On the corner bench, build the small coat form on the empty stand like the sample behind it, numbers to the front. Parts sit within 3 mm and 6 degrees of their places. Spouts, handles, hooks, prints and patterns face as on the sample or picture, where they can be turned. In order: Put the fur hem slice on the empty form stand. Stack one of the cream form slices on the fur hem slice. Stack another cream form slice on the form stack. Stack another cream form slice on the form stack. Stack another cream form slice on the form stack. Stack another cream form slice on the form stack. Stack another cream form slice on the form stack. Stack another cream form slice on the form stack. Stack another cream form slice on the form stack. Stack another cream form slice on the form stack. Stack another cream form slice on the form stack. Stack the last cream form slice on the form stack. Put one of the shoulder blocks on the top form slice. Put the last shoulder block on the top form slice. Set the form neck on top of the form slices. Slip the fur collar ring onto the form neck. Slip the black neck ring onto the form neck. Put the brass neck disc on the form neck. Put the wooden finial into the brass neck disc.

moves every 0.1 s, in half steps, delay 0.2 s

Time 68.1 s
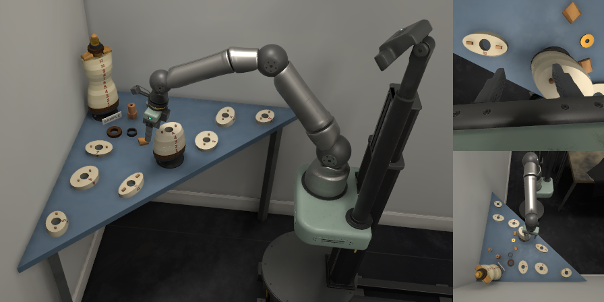C544 R452803579481598500523504597069e549717577

R456510463515448516494
R456510463518448516494
R456512463519450518494
R458512462521450517494
R458514462522450516494
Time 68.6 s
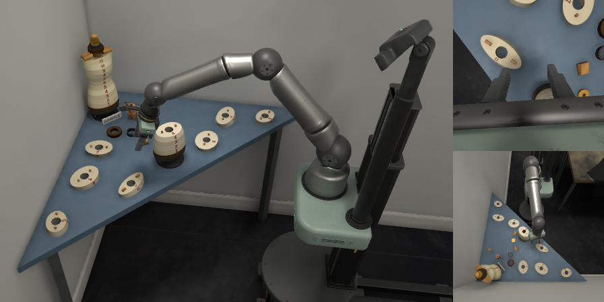C544 R440805569466594501473489596054e545720576

R456516463524452517494
R457514465526452518494
R459516464528452516494
R459516464528454516494
R459518464529456518494
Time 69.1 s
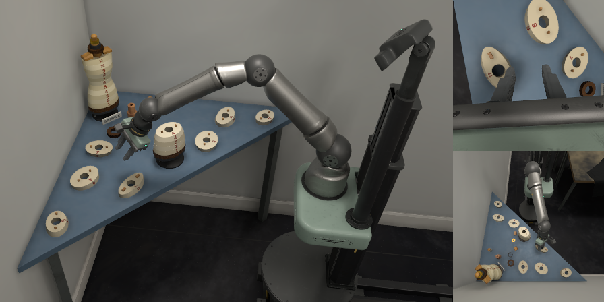C544 R428809559451587501436463567039e540725573

R459518464532456518494
R459518464534456517494
R459514464534458517496
R459516464535460516500
R459516464538462516500e477528467
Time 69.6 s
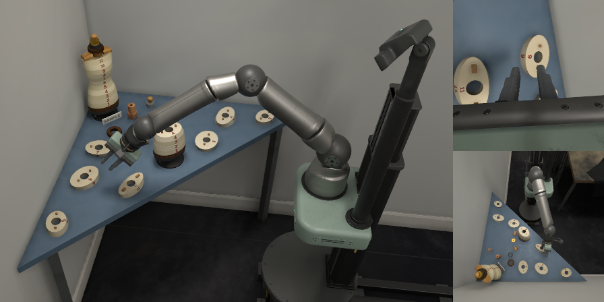C544 R417814548437578501424438521024e534731568

R457516465539462518500e477530464
R459516464539462518500e480528455
R459516464541464516500e481530446
R459514464542466515500
R459516464544468517500
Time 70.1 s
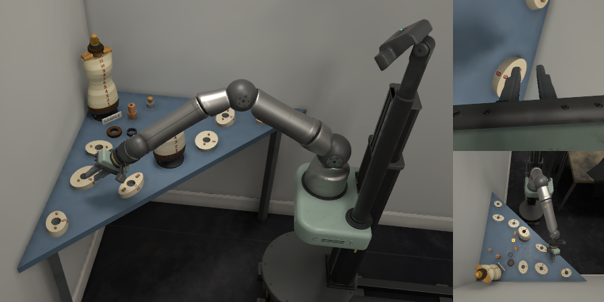C544 R405819538426567501436429469023e527739558

R460516465544468517500
R459514464544468517500
R459514466546472517500
R459514461548474516500
R459514464549474518500
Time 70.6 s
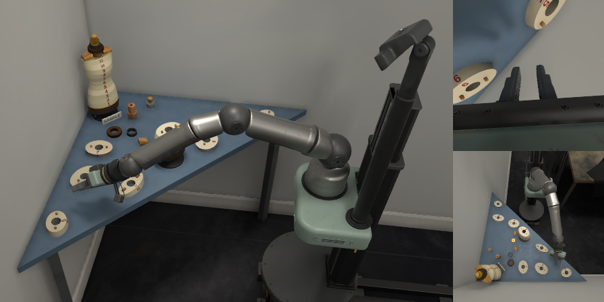C544 R394823529416554501464445425023e523750541

R459516466548476519500
R459514466545480516500
R464512470541482514500
R475508474531486511500
R482506486522492508500
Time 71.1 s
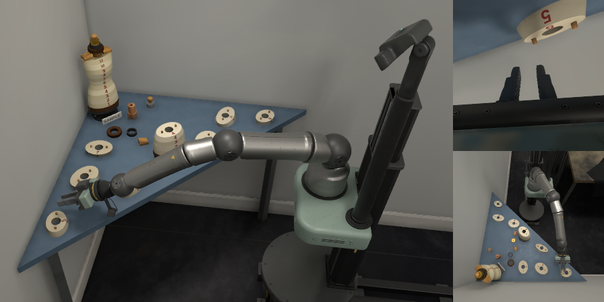C544 R383827519408540502490482402023e519769531

R491502489511496504500
hold
hold
R498500501500500500500
hold
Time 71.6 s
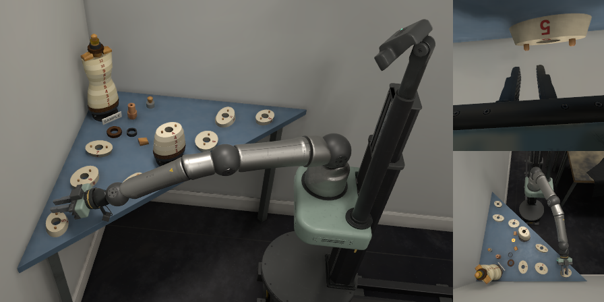C544 R379829514406534501499500400023e518779529

hold
R500516500
R499534498
R497540500
R498532501
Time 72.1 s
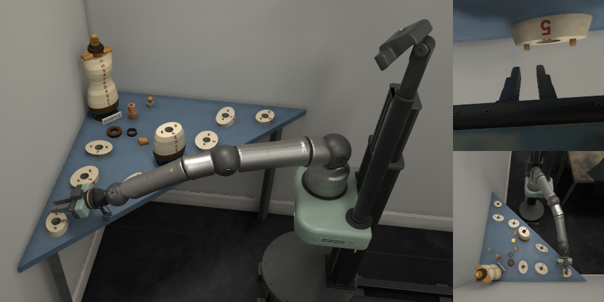C544 R379830514406534501499500400023e518780529

R500518500
hold
hold
hold
hold
R500504500500500500477
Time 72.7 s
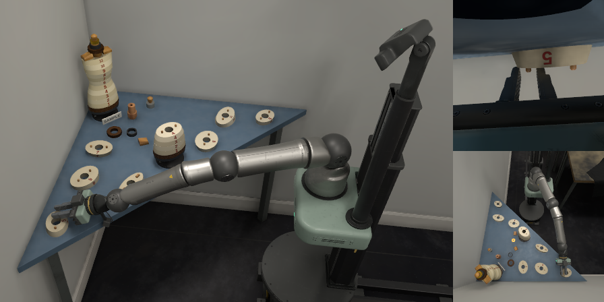C544 R378836514406534501499500400023e517786529

hold
hold
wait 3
R502484503
R509466508500502497500
R529454528498510494500
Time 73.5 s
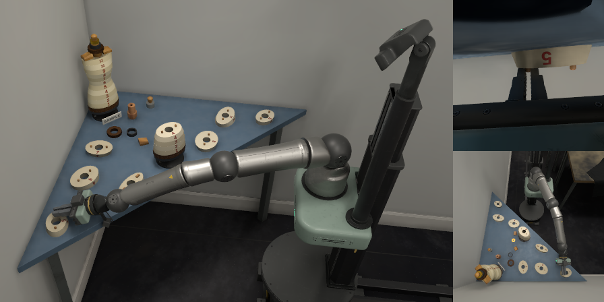C544 R378836514406534501499500400006e517787529

R554458549497516490500
R571458562497520490500
R578460568497524490500
R580460570499526488500
R579458573499528488500
